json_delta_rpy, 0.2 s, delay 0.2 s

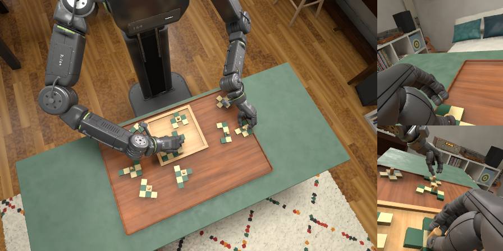R 483 -68 81, -27 33 -90, 44 88 19, 6, tips 13 28 105, 20 46 105, 5 48 105, -8 35 51, -18 34 46. L 534 233 58, 45 -21 -87, -70 -69 -19, 23, tips 13 -22 104, 20 -57 106, 5 -57 106, -8 -33 56, -18 -33 50. Base. Camera 742 -147 1008, -30 15 -94, 39 92 3

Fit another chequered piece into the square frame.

{"right": {"position": {"x": -2.0, "y": 2.2, "z": -1.1}, "rotation": {"roll": -3.9, "pitch": -3.2, "yaw": 2.0}, "grip": 0.00}}
